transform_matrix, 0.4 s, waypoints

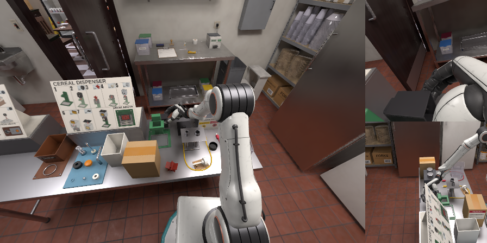R 690 303 88, -15 77 -62, 99 10 -11, 52, tips 21 30 177, 33 102 178, 9 103 178, -14 58 81, -31 59 73. Base. Camera 22 160 778, 68 2 -73, 3 -100 0
matrix: 0.028 0.989 -0.148 0.690 0.626 0.098 0.774 0.303 0.779 -0.114 -0.616 0.088; gripper: 0.052; thumb: 0.021 0.030 0.177; index: 0.033 0.102 0.178; middle: 0.009 0.103 0.178; ring: -0.014 0.058 0.081; little: -0.031 0.059 0.073
base: 0.000 0.000 0.000

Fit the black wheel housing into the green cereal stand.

matrix: -0.105 0.994 -0.007 0.723 0.736 0.082 0.672 0.269 0.668 0.065 -0.741 0.143; gripper: 0.037; thumb: 0.024 0.064 0.167; index: 0.031 0.085 0.174; middle: 0.008 0.085 0.172; ring: -0.014 0.060 0.079
